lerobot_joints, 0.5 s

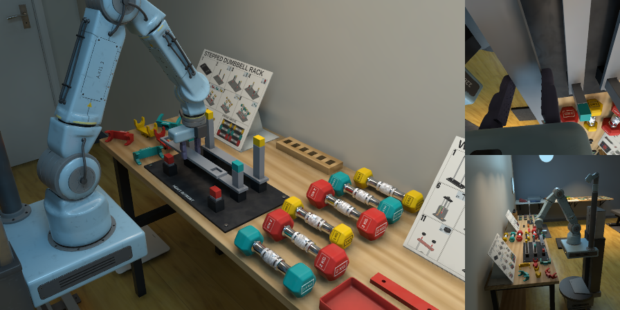R joints -8 21 -4 129 -7 35 84, 437 35 135, 0 0 -100, 100 -1 0, 35. Torso joints 510. Base. Camera -183 -962 745, 53 70 -47, 79 -61 -2
{"j1.pos": -8.3, "j2.pos": 20.9, "j3.pos": -3.6, "j4.pos": 128.6, "j5.pos": -6.5, "j6.pos": 35.4, "j7.pos": 84.2, "grip.pos": 49, "t1.pos": 509.8, "forward.pos": 0.0, "left.pos": 0.0, "turn_left.pos": 0.0}

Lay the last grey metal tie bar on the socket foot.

{"j1.pos": -7.0, "j2.pos": 25.5, "j3.pos": -1.5, "j4.pos": 131.4, "j5.pos": -4.9, "j6.pos": 26.9, "j7.pos": 87.5, "grip.pos": 0, "t1.pos": 510.0, "forward.pos": 0.0, "left.pos": 0.0, "turn_left.pos": 0.0}
